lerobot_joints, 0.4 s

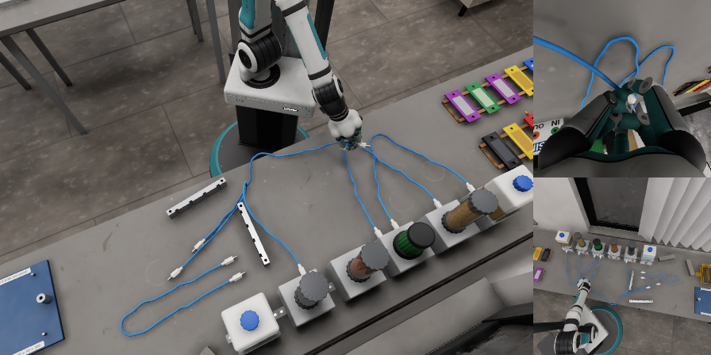R joints -50 -6 142 43 24 -70, 270 365 82, 5 50 -86, 9 86 50, 23, tips 0 25 106, 9 0 143, -15 -19 78, 4 -8 125, -9 0 142. Torso joints 592. Base. Camera 930 208 1097, -42 -9 -90, -21 98 0
{"j1.pos": -50.3, "j2.pos": -6.3, "j3.pos": 142.3, "j4.pos": 42.9, "j5.pos": 24.1, "j6.pos": -70.3, "grip.pos": 15, "thumb_x.pos": 0.0, "thumb_y.pos": 25.0, "thumb_z.pos": 105.7, "index_x.pos": 9.3, "index_y.pos": 0.3, "index_z.pos": 142.7, "middle_x.pos": -15.4, "middle_y.pos": -18.8, "middle_z.pos": 78.3, "ring_x.pos": 4.2, "ring_y.pos": -8.3, "ring_z.pos": 125.0, "little_x.pos": -9.0, "little_y.pos": 0.5, "little_z.pos": 142.5, "t1.pos": 591.6, "forward.pos": 0.0, "left.pos": 0.0, "turn_left.pos": 0.0}

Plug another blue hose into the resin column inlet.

{"j1.pos": -42.2, "j2.pos": -2.8, "j3.pos": 139.1, "j4.pos": 41.9, "j5.pos": 22.3, "j6.pos": -66.4, "grip.pos": 19, "thumb_x.pos": 0.0, "thumb_y.pos": 27.9, "thumb_z.pos": 99.8, "index_x.pos": -11.3, "index_y.pos": 2.3, "index_z.pos": 127.8, "middle_x.pos": -12.8, "middle_y.pos": -16.7, "middle_z.pos": 93.2, "ring_x.pos": 11.7, "ring_y.pos": -16.1, "ring_z.pos": 110.2, "little_x.pos": 11.6, "little_y.pos": 2.3, "little_z.pos": 127.6, "t1.pos": 591.6, "forward.pos": 0.1, "left.pos": 0.1, "turn_left.pos": 0.0}
